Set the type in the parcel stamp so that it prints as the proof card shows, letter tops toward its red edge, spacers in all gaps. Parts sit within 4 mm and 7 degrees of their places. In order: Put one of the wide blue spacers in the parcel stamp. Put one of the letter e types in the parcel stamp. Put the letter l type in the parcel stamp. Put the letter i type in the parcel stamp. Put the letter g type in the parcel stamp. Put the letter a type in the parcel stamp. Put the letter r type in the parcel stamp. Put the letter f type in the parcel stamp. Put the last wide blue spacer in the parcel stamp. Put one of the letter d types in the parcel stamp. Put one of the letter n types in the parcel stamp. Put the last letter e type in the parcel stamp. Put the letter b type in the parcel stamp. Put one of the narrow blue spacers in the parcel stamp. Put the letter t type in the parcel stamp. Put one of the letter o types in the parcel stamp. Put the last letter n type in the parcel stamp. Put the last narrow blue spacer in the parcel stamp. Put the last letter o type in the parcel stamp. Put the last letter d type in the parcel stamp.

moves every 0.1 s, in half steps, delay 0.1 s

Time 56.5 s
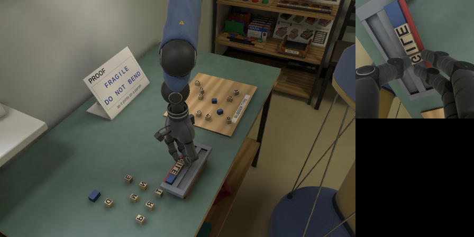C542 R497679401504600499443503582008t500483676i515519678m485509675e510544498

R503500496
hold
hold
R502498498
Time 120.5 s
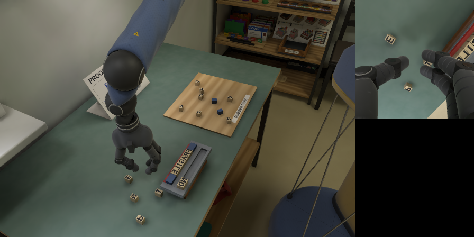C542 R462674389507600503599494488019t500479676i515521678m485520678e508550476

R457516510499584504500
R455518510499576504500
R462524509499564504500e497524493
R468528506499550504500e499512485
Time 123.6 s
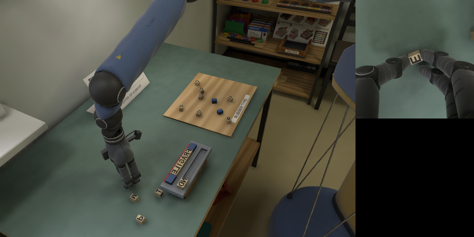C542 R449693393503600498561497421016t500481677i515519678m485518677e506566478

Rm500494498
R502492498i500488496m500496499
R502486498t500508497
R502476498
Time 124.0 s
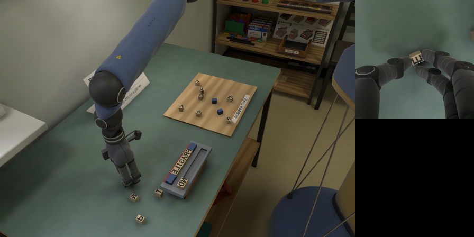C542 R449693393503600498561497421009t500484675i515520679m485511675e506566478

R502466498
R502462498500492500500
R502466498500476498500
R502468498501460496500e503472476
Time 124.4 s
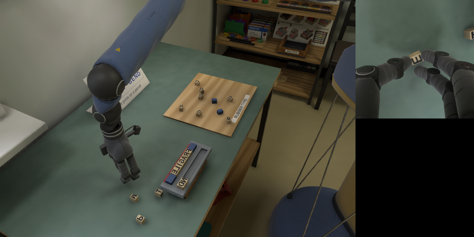C542 R449686393503600498565497424009t500484675i515520679m485510675e507561478

R503460496501444496500e505458474
R505450497501430496500e506450467
R509444496501418494500e509444461
R519448496501412494500e512440459
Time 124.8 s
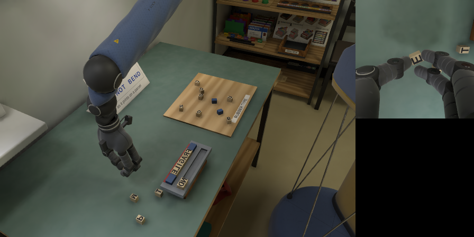C542 R449679393506600500588495453009t500484675i515520679m485510675e508553475

R532456494503410494500i500486495
R545474490505412495500
R553486488505412495500
R559496489505410495500
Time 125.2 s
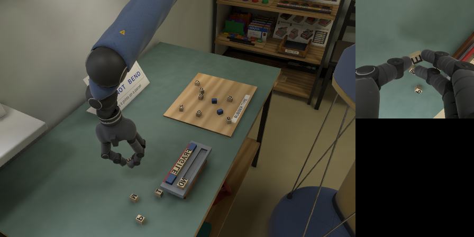C542 R455671392508599506598491516009t500484675i515520679m485510675e510539468

R561498491507410495500e509480475
R561496491507412497500
R563500490507410497500e508482479
R563496490506410499500e507482485
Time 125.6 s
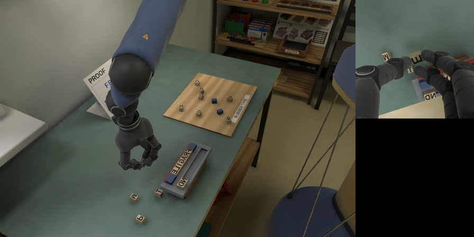C542 R469670390503599515561486578009t500484675i515520679m485510675e514530462

R563498490508412500500
R561498491508412502500e513470486
R563498490506412501500e505486505
R563496492506418501500e504486511
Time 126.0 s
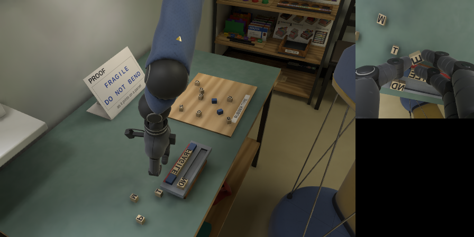C542 R480671389493598519508482598009t500484675i515520679m485510675e516525460

R560498493504424503500e510472502
R559498491504436503500e511472498
R559500491502452502500e507482497
R550504493500470500500
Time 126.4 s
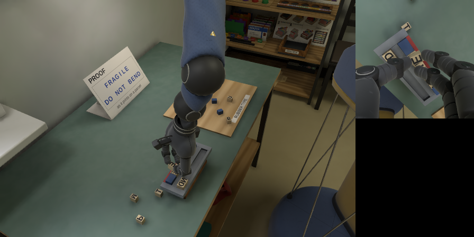C542 R492670387481597515455478587009t500484675i515520679m485510675e518519460

R538508495500486500500
R525512495
R515510497
R506504499
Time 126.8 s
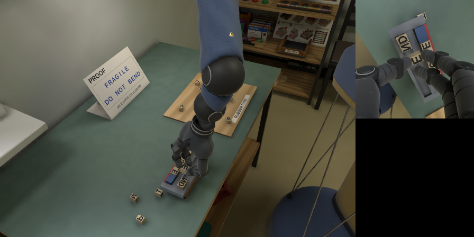C542 R500672386479597512443478579009t500484675i515520679m485510675e518518459

R502500498
Rt500507498i500485494
hold
hold
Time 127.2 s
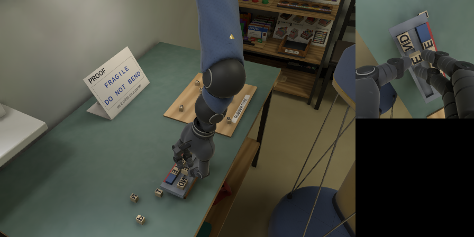C542 R501673386479597512444478580009t500483676i515520678m485510675e518519459

R505506497500502502500
R505516493500504502500
R505518493
R503514494
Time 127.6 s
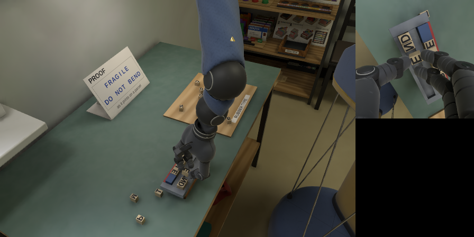C542 R501675385478597512445478580009t500482676i515519678m485510675e517520458

R505510497
R504508499
R504506499
R505504497
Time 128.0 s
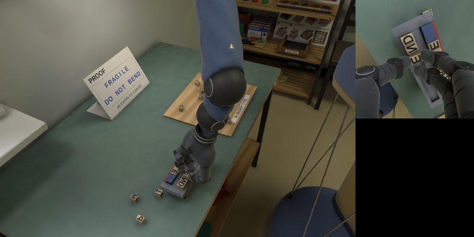C542 R502678385479597512445478581009t500482676i515519678m485510675e517523457

R503502496498500498500
R499500496497500493500
R496500497495500493500
R496500497495502493500
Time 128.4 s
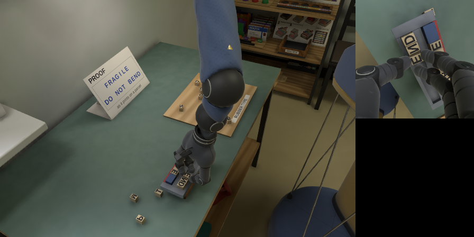C542 R502679385481598511444481581009t500483676i515519678m485510675e516524459

hold
R501500496
hold
hold
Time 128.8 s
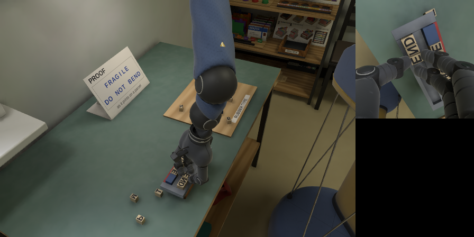C542 R501679384484598509445484582009t500483676i515519678m485510675e515525461

hold
hold
Rt500505498i500492497
Rt500501500i500499500
Rt500499500i500501500m500501500
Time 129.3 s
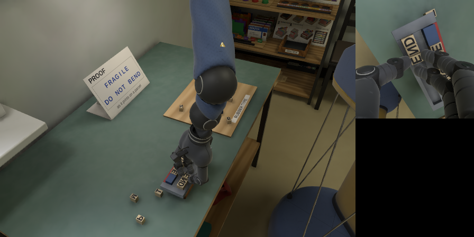C542 R501679384484598509445484582010t500483676i515520678m485510675e515525461

Rt500497500i500502500m500503500
hold
hold
R502496498
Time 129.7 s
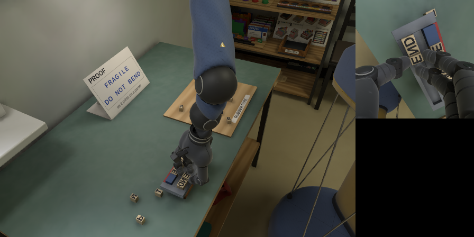C542 R501679384484598509445483582014t500481676i515522678m485512675e515525461

R502490498t500498501
R502482498
R502470498t500498500i500499500m500503501
R504464503500506500500i500498500m500505502
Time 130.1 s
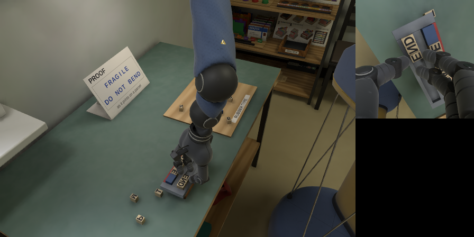C542 R501676384484598509445483582016t500479676i515522678m485513675e516523462

R506470509500520498500t500499500m500506502
R512482521498538498500i500499500m500505502
R516492534498556498500e493512527
R522494543498570498500m500502501e491516535
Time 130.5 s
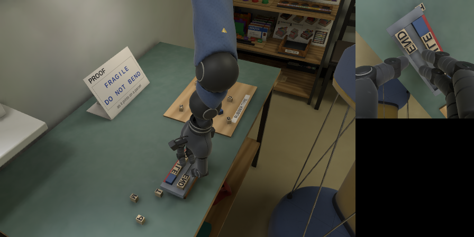C542 R503672388487599511462485591019t500478676i515520678m485519677e516521465

R527494552498584498500e488524551
R528496556498590498500e486534564
R529498561496594497500e488536575
R529500561496594499500e491536580
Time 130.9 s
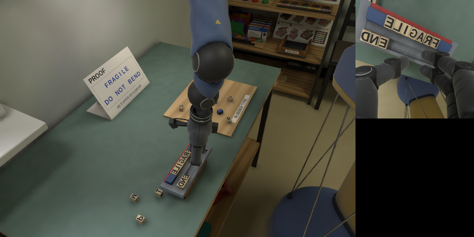C542 R508671399496599514522487597020t500478676i515520678m485520678e514525476

R529498561498594500500e494536586
R529498561498596500500e498534593
R530500559498594500500e503530600
R530498559498594500500e508532599
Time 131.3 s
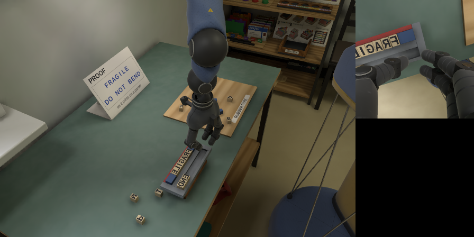C542 R514672413505599511580489559020t500478676i515520678m485520678e513532495

R530498559498594502500e513534602
R531500561498594502500e518534607
R531500561498594502500e524532606
R531498561500596502500e528530601
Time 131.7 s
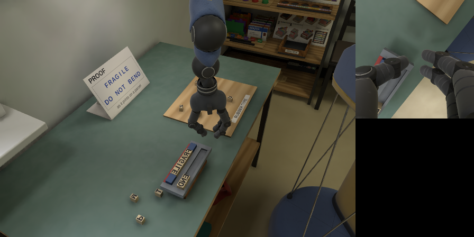C542 R521672427509600503599492486020t500478676i515520678m485520678e518539523

R531502559500594502500e531530595
R531502559500592502500e535526594
R531504559502592502500e534526586
R531506559502594502500e537526582
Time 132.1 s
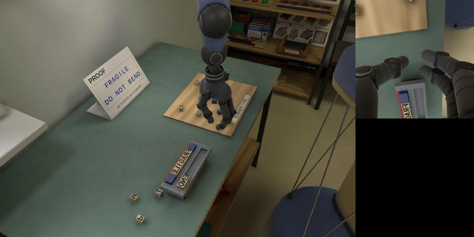C542 R528673440506600497567494426020t500478676i515520678m485520678e525545542

R531506559502594502500e539520575
R532508557502590500500
R530510557504584501500
R528516556504572501500
